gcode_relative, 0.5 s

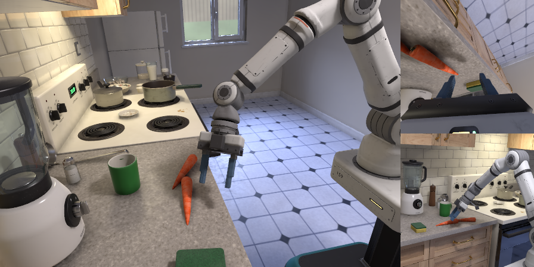R 652 81 74, 31 48 -82, -84 55 1, 57. Camera 774 594 452, -15 -89 -42, -98 19 -5

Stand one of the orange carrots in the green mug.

G91 G1 X38.0 Y-54.4 Z4.5 A0.4 B-0.6 C4.8 S66.3
